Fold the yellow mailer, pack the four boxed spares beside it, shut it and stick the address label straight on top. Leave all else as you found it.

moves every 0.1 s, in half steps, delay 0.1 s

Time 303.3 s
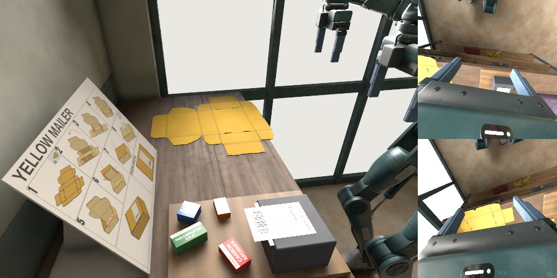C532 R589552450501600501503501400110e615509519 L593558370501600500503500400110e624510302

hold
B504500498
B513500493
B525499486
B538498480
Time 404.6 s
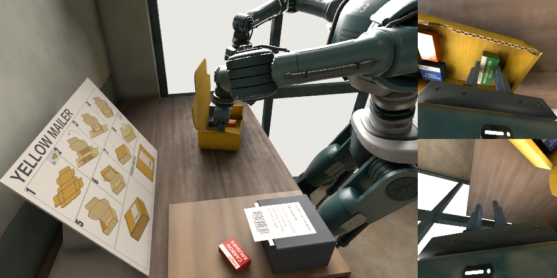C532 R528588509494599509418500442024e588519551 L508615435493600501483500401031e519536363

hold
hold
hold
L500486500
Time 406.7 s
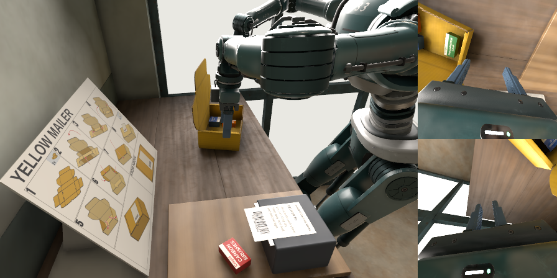C532 R528588509494599509418500442024e588518551 L510589402495600500505500400074e528522333

L497500368499476496500
L497500368499474498500
L497500368499474498500
L497500370501476497500
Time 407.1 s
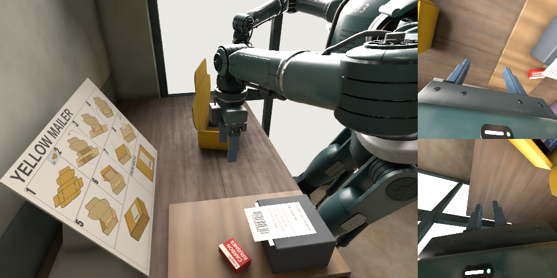C532 R528588509494599509418500442024e588519551 L510589375496600500522500403074e545524312

L497500370501476497500
L498502367499476496500
L497500370499476496500
L496502372499476498500
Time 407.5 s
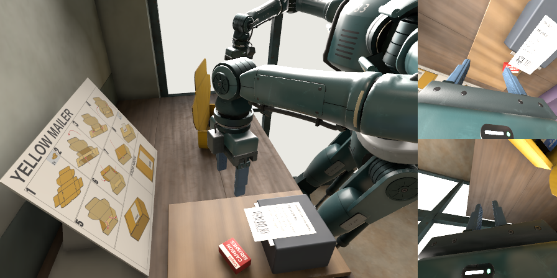C532 R528588509494599509418500442024e588519551 L510589348499600500539500408074e564526299

L499512384499478498500
L500526403499482498500
L497550445
L499566481
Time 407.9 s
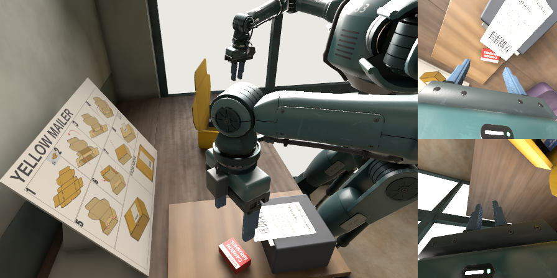C532 R528588509494599509418500442024e588519551 L509593326500600501552500414074e577528295

L499552498
L498524501498498501500
hold
L501500502500500500500
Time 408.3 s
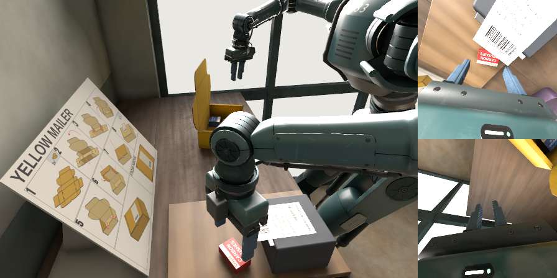C532 R528588509494599509418500442024e588519551 L509602325500600500552500415074e576528295

L501500502
hold
L500504500
L499522498
L499540496
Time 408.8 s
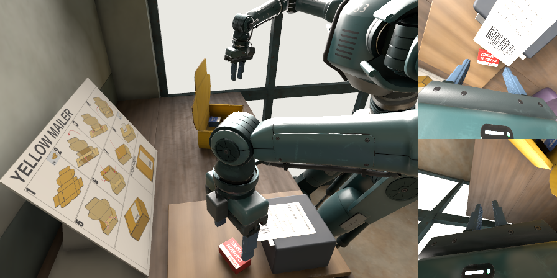C532 R528588509494599509418500442024e588519551 L509602325500600500552500415074e575528295

L500550496
L501548497
L500538500
L500526500
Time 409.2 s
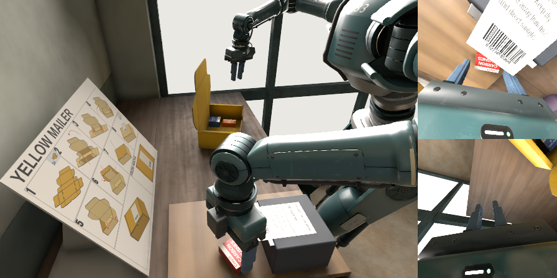C532 R528588509494599509418500442024e588519551 L509611324500600500552500415074e573529296

L500512500
L500504500
hold
hold
L500500500500500500496
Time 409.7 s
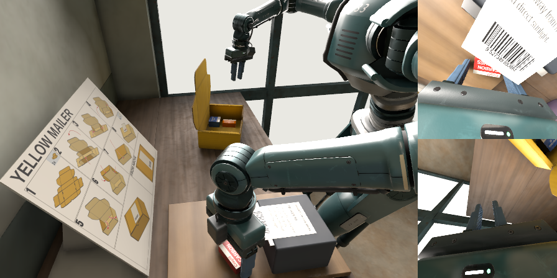C532 R528588509494599509418500442024e588519551 L509614324500600500552500415074e572529296

hold
L500500500500500500496
hold
L500500500500500500496
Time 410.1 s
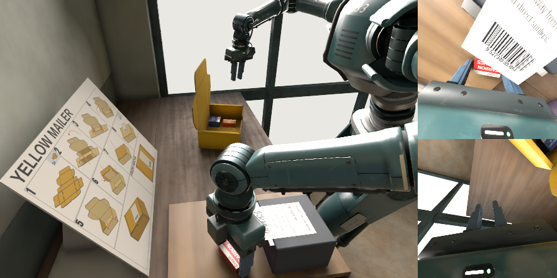C532 R528588509494599509418500442024e588519551 L509614324500600500552500415066e572529296

hold
L500500500500500500496
hold
L500500500500500500496
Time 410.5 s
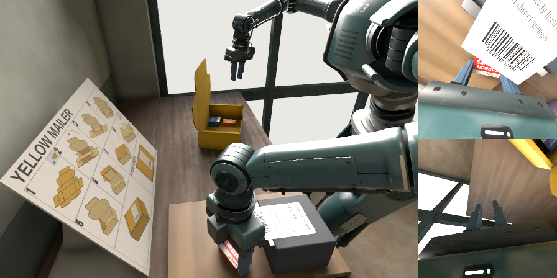C532 R528588509494599509418500442024e588519551 L509614324500600500552500415058e572529296

hold
L500500500500500500496
L500500500500500500505
L498488501
L491468499
L482446499
L475432497
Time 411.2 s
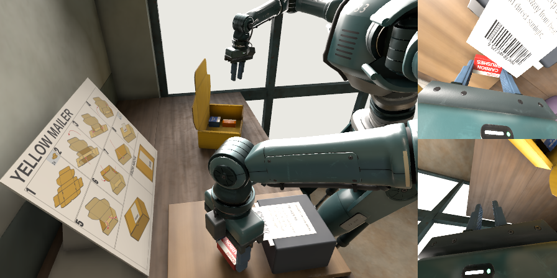C532 R528588509494599509418500442024e588519551 L508610324500600500552500415057e572529296

L478420498
L486410502
L496422527500494500500
L502452568500486500500e479490506
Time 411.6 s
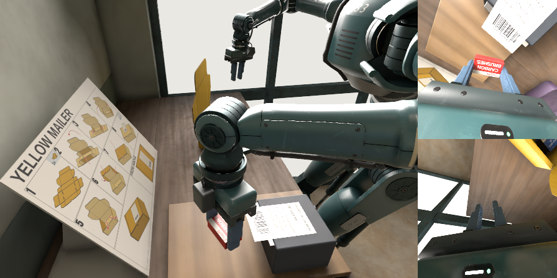C532 R528588509494599509418500442024e588519551 L504593325500600500552500415057e573528296

L506482605500480500500e458490515
Re500506500 L509496624500476500500e444488520
Re503510501 L513502628502474499500e435488531
L511498629502474499500
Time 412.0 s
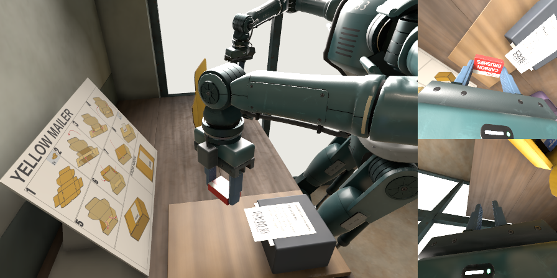C532 R528588509494599509418500442024e588519551 L505589346500600499565500424057e565526299

L511498629502474499500
L512500631502474499500
L512502631503474501500
L512502631501474502500
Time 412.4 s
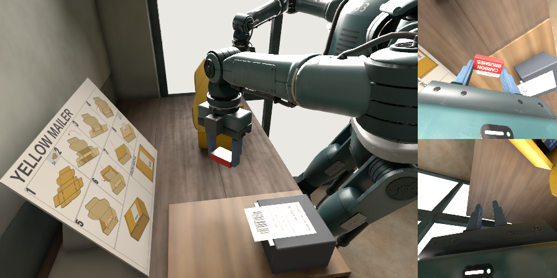C532 R528588509494599509418500442024e588519551 L508589373500600500578500437057e549524308

L509500630500474500500e419488588
L509500630502474499500
L508500628502474499500
L508502626502474499500
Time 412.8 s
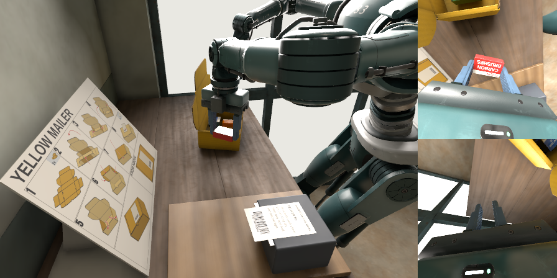C532 R528588509494599509418500442024e588520551 L509589400500600499588500452057e532522326

L504506623503474501500
L503508621503476501500
L501508620500476500500
L498508619500476500500
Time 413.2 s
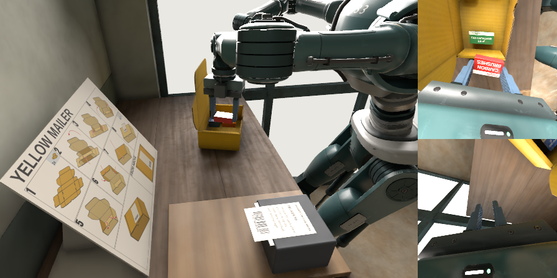C532 R528588509494599509418500442024e588520551 L510590426500600500595500469057e521523349

L499518606503478501500
L500534582503484501500
L498552548501490502500
L497570520e502532527
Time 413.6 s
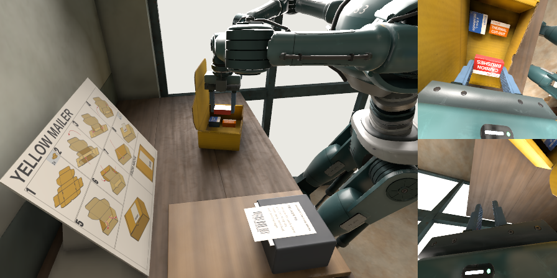C532 R528588509494599509418500442024e588520551 L510596446500600500598500482057e518526371

L497580503e503534512
L499582498
L499572498
L499548498
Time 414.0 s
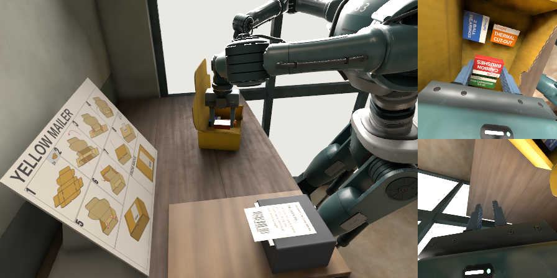C532 R528588509494599509418500442024e588519551 L510612447500600500599500484057e519534375

L499526498
hold
L500502500
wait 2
R500500500500500500510 L500500500500500500510
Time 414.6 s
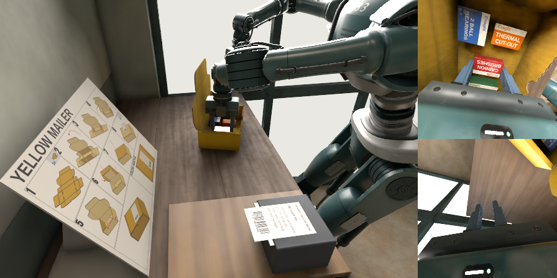C532 R528588509494599509418500442024e588519551 L510617447500600500599500483057e519538376

hold
hold
hold
L500488500
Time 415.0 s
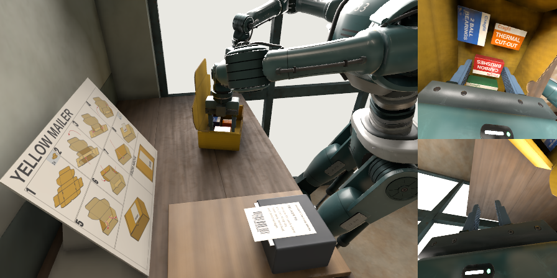C532 R528588509494599509418500442034e588519551 L510617447500600500599500483067e519538376

L500468500
L500442500
L500422500
L498412494
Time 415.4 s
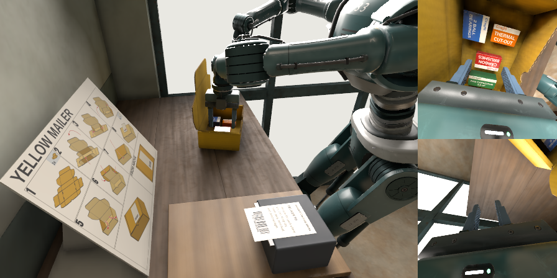C532 R528588509494599509418500442034e588519551 L510608447499600500599501483067e519534375

L497410486
R496486478497520499500 L495418465
R490464437493552499500 L491428441
R484444405488576498500 L487436424
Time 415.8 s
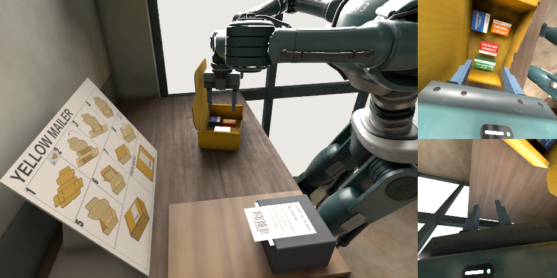C532 R528586507495600508413500451034e587519551 L509591442499600500599501483067e518525370

R482438397488584496500e436466454 L485438415
R475444411488578496500 L484440418
R462452431490562497500 L482442423
R443464460493540499500 L470450441
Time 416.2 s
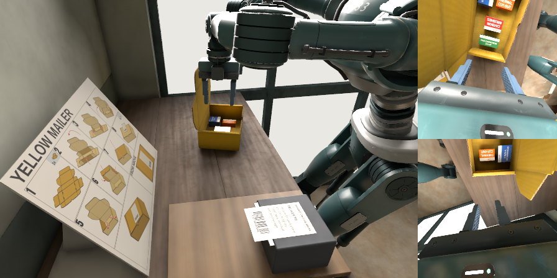C532 R523574487500600502400500504034e574513542 L506578425499600500599501483067e520518353

R423474490497518499500 L451460468
R412482512498506501500 L434470492
R412486516 L429478507
R432488512 L441484509
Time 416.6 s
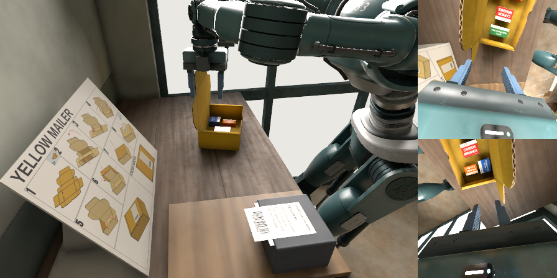C532 R507569485501600500402501518034e565511533 L495570419500600500599500484067e522515348

R462494509 L466490507
R487498505 L488496503
hold
hold
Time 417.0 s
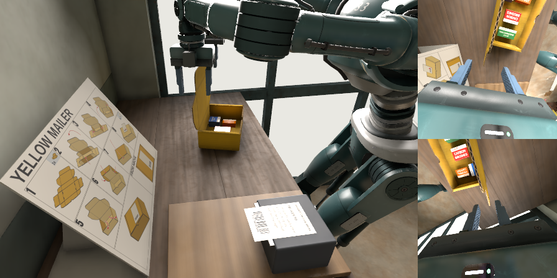C532 R500567487500600499402500517034e561512528 L489568420500600500599500483067e521515352

hold
R501516502502500499494 L494516502499500498496e499500507
R501534502501500497500 L491532506501502497500
R500544500 L493542505501502497496
R500544500 L497544503500500500496
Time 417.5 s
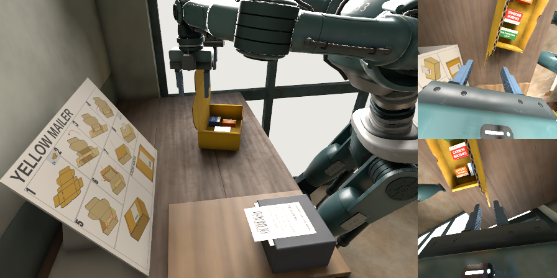C532 R500571487501600500402501517028e561513528 L488571421501600500599499483063e521515353

R502542499 L500544500500500500496
R503540501 L502542499500500500496
R500526500e500502500 L500528500500500500496
R500510500e500500500 L500510500500500500496
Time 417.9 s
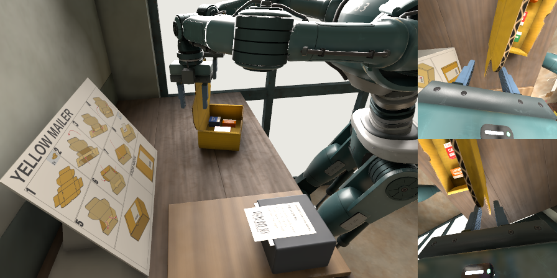C532 R500580487501600500402501517028e560517529 L488580421501600500598499483055e520520353

Re500500500 L500500500500500500496
L500500500500500500496
L500500500500500500496
L500500500500500500496
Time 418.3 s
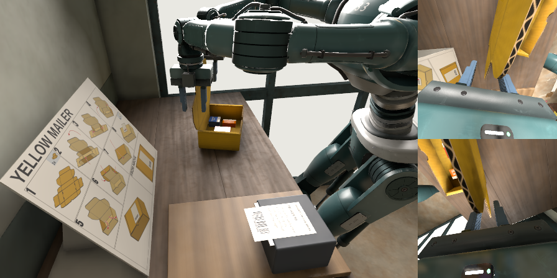C532 R500581487501600500402501517028e560517529 L488581421501600500598499483047e520520354

R500500500500500500494 L500498500500500500494
hold
R500500500500500500494 L501500502500500500494
R500500500500500500494
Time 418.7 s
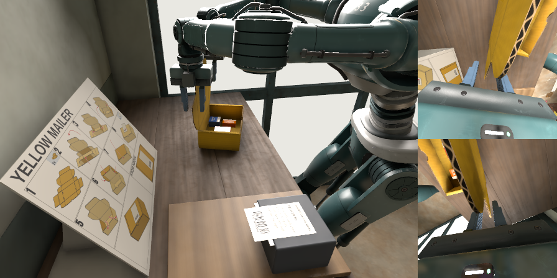C532 R500581487501600500402501517022e560517529 L488581421501600500598499483038e520520354

L500500500500500500494
R500500500500500500494
L500500500500500500494
R500500500500500500497 L500500500
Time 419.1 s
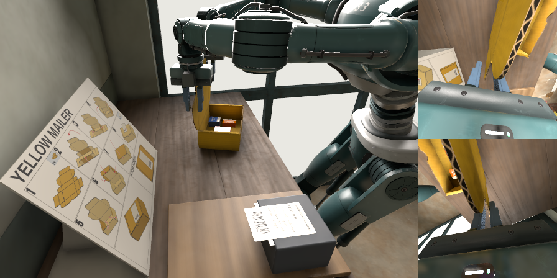C532 R500581487501600500402501517010e560517529 L488581421501600500598499483026e520520354

L500500500500500500494
R500500500500500500497
L500500500500500500495
hold
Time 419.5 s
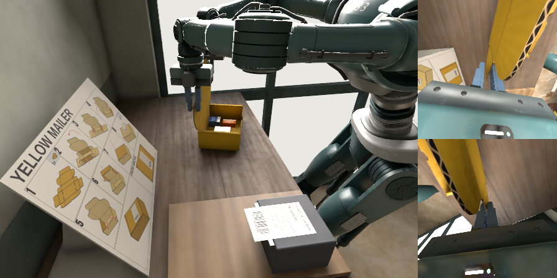C532 R500581487501600500402501517003e560517529 L488581421501600500598499483014e520520354

L500500500500500500497
hold
R500500500500500500504 L500500500500500500497
hold
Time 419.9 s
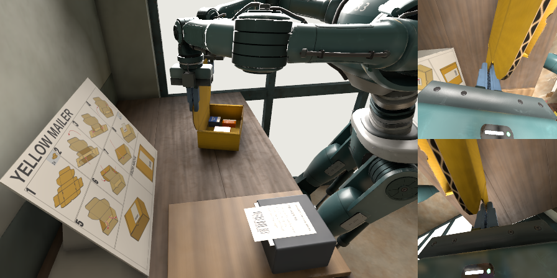C532 R500581487501600500402501518002e560517529 L488581421501600500598499483003e520520354

hold
R509500496500518506500 L510500498502482506504
R523500493500546517500 L525502497504454516500
R534504488499566524500 L536504498509434522500
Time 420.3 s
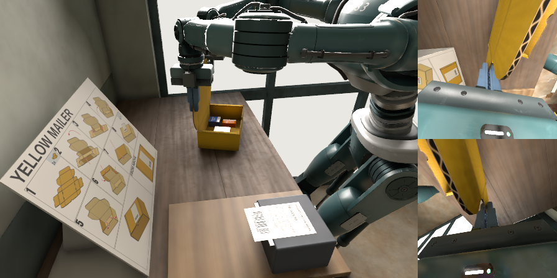C532 R501581487500600500402500522003e561517529 L488581421499600500599501487002e520520353

R538506487495572526500 L539506500513428523500
R535506484492574523500 L536508505514426518500
R527506483489576520500e517492515 L533508506516424513500
R522508480485576517500 L528508510519424510500
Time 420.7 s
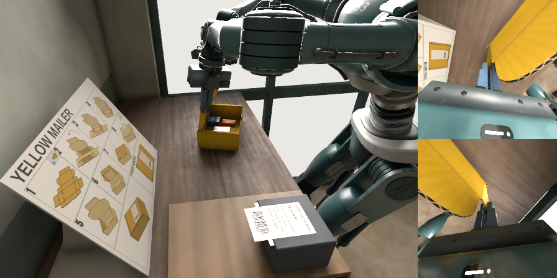C532 R508582484483598503426485565003e567516536 L496582421482598503592515536002e522519346

R520508479483576517500 L527510513521424509500e499502503
R519510477481576518500 L526512516524422512500
R516512476478578522500 L525512518527422513500
R514512475475578523500 L523514519531422513500
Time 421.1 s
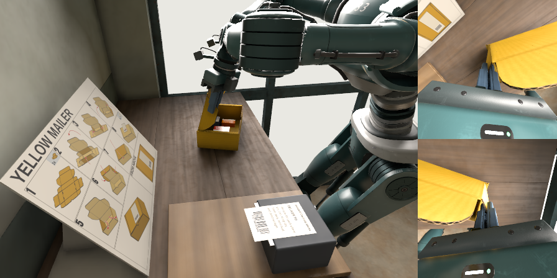C532 R512584480472596505472487595003e569516537 L502584423472596505558513580002e522520346

R511512474473576524500 L521516520534422514500
R511516480479558528500 L519518514530442522500
R517520489490528534500e501522502 L517524504521472530500
R520524496500508537500 L518526497512492536500
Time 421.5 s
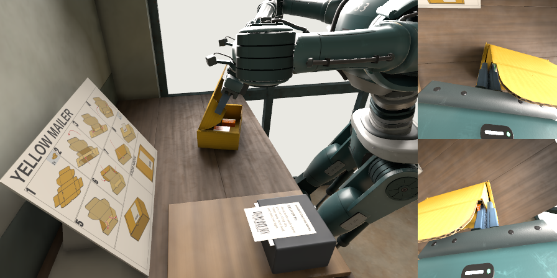C532 R515587475457590508523502597003e568521537 L506587427457590507511498599002e521525349

R518526497504502537500 L517528495509496538500
R516528498505502539500 L515530494507498538500e496534523
R514528497505502539500 L511532496507498540500e497540529
R514526486502500532500e466498464 L509528496507498534500e497538525
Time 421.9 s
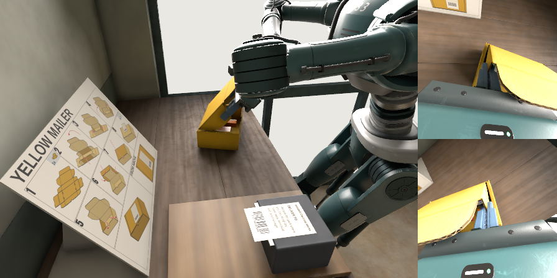C532 R518592474434574512525507597003e567528537 L510592427434574512509493599002e520531353

R510522487501498523500e434414421 L507524495504498526500e499532524
R506518493503498518500e421374383 L507520501504500520500e494494543
R504514500506498515500e432392362 L505516502503502518500e489450574
R501508504504498509500e460432400 L501512502501502513500e490448566
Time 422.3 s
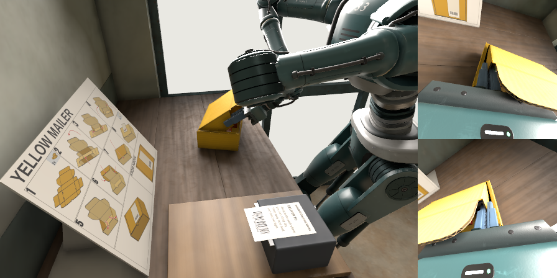C532 R520597473420558515525510596003e556518523 L511596426420558514510490599002e519536359

Re486468454 L498506501e497474536
R498498501500500500500 L498504501499500503500e501498513
R500498500 Le500502504
hold
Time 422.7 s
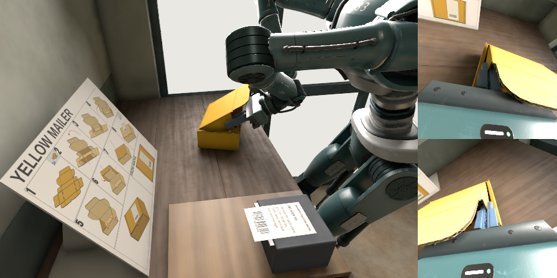C532 R520597474417554515524509597003e551509510 L512598426417553515511490599002e518529368

hold
hold
hold
hold
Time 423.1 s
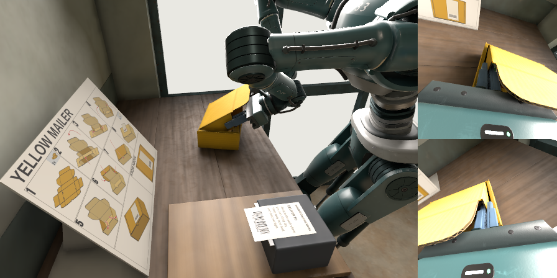C532 R520597474417554516524509597003e551510510 L512598426417553515511490599002e518529368

R501498497
L497504499
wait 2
L497504499498500501520
hold
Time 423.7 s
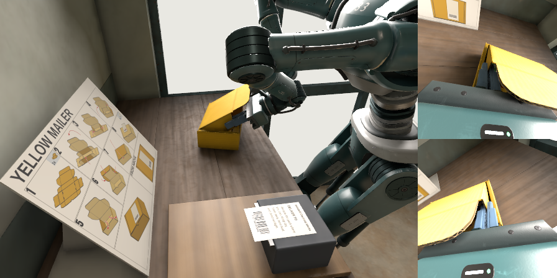C532 R520597474417554516524509597003e551510509 L512598426417553515511489599002e518529368

hold
L498500501
hold
hold
L506496498
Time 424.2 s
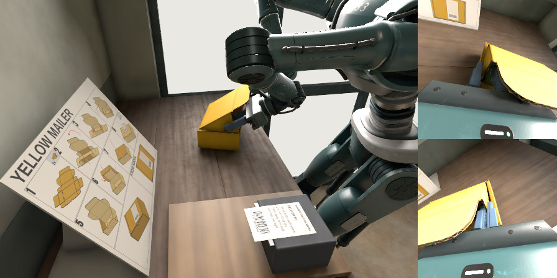C532 R520597473418555515524509597003e551509510 L512598426416553515511490599022e518529368

L522486496499500498500
L538476491499500492500
L544472487496500484500
Re500504500 L535476475496500478500e502470467
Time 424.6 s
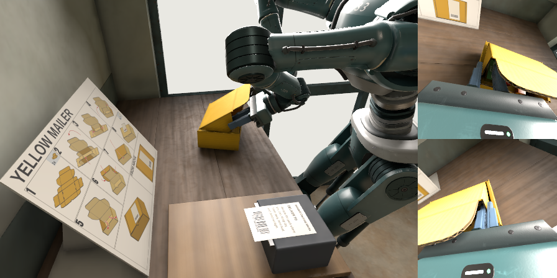C532 R520597473418555515524509597003e551509510 L516595425418555515511490599022e518529368

L515484451494500470500e510454427
L495496439493500462500
L482506449491500452500
L480496471488502444500
